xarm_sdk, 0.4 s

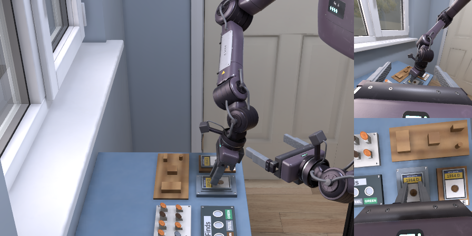R 385 -156 38, 32 -14 -94, -40 -92 0, 25. L 346 54 262, 21 -98 -7, -98 -20 -6, 110. Camera 926 927 948, -32 -80 -51, -93 38 -2
right.set_servo_cartesian([385.0, -156.0, 38.2, 180.0, -20.1, -23.7])
right.set_gripper_position(190)
left.set_servo_cartesian([346.0, 53.7, 262.4, -139.4, -84.6, -118.8])
left.set_gripper_position(850)

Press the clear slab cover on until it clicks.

right.set_servo_cartesian([383.8, -155.7, 24.0, 180.1, -20.1, -23.7])
left.set_servo_cartesian([345.7, 53.7, 262.7, -139.0, -84.6, -119.2])
